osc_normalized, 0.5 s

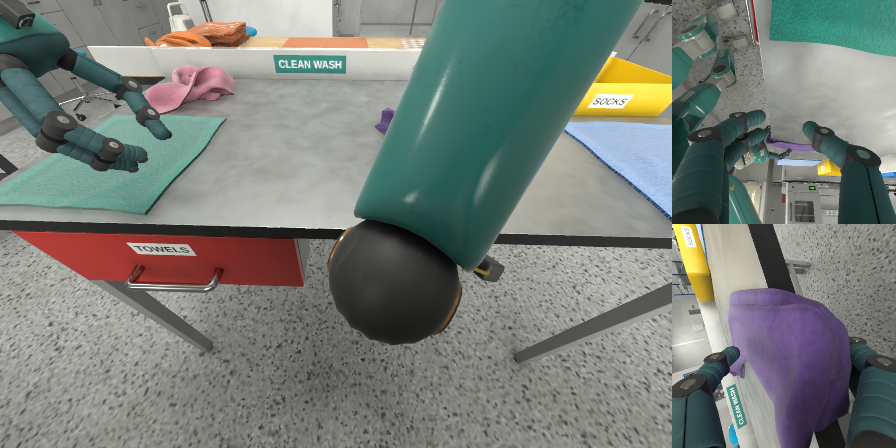R 399 -182 784, 64 -53 -55, -42 36 -83, 99, tips 0 -59 146, 12 58 147, -12 56 147. L 469 162 902, -12 -57 -82, 98 -21 0, 41, tips 0 29 146, 12 -28 147, -12 -28 147. Base. Head -10 48. Camera 186 -14 1036, 66 -12 -74, -17 -98 0

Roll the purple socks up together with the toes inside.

[-0.048, 0.022, 0.019, 0.000, 0.000, 0.000, -0.08, 0.000, 0.068, 0.001, 0.000, -0.095, -0.001, 0.000, -0.094, -0.001, 0.000, 0.000, 0.000, 0.000, 0.000, 0.000, 0.35, 0.000, 0.000, 0.000, 0.000, 0.000, 0.000, 0.000, 0.000, 0.000, 0.000, 0.000, 0.000, 0.000, 0.000]
